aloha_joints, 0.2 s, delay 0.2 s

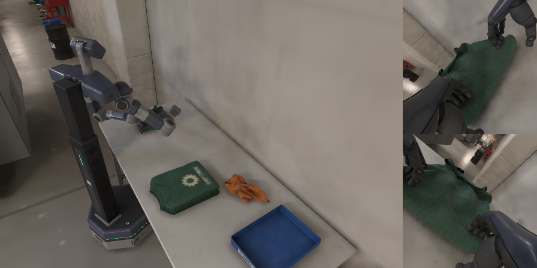R joints 48 52 -93 72 91 -45 -56, 517 -111 30, 5 12 -99, 40 91 13, 62, tips 15 8 125, 21 85 125, 4 85 125, -13 86 121, -27 88 110. L joints -6 16 -71 91 -29 -108 99, 344 -14 31, 11 6 -99, -86 -50 -13, 61, tips 15 -8 124, 21 -85 125, 4 -85 125, -13 -85 122, -28 -88 109. Torso joints 639. Base. Camera -743 -1422 1231, 64 49 -59, 61 -79 -1
[-0.111, 0.284, -1.239, 1.593, -0.501, -1.877, 1.729, 0.64, 0.015, -0.008, 0.124, 0.021, -0.085, 0.125, 0.004, -0.085, 0.125, -0.013, -0.085, 0.122, -0.028, -0.088, 0.109, 0.845, 0.913, -1.619, 1.262, 1.584, -0.793, -0.980, 0.64, 0.015, 0.008, 0.125, 0.021, 0.085, 0.125, 0.004, 0.085, 0.125, -0.013, 0.086, 0.121, -0.027, 0.088, 0.110, 0.639, 0.000, 0.000, 0.000]

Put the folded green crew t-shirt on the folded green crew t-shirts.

[-0.098, 0.265, -1.241, 1.565, -0.509, -1.835, 1.743, 0.64, 0.015, -0.009, 0.124, 0.021, -0.084, 0.125, 0.004, -0.085, 0.125, -0.013, -0.086, 0.122, -0.028, -0.088, 0.109, 0.831, 0.893, -1.616, 1.230, 1.582, -0.784, -1.005, 0.65, 0.015, 0.008, 0.125, 0.021, 0.085, 0.125, 0.004, 0.086, 0.125, -0.013, 0.086, 0.121, -0.027, 0.088, 0.110, 0.639, 0.000, 0.000, 0.000]
